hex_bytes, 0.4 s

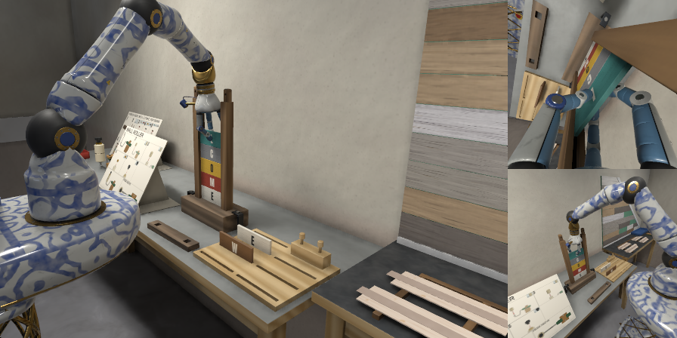R -139 235 1240, 10 99 9, 75 -13 65, 23, tips 0 -8 145, 21 14 146, -21 15 147. Base. Camera 497, 0 27 96, 100 -2 0

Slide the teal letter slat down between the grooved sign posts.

7F780165A800800800B3B8007248118488198047CA806801800800800
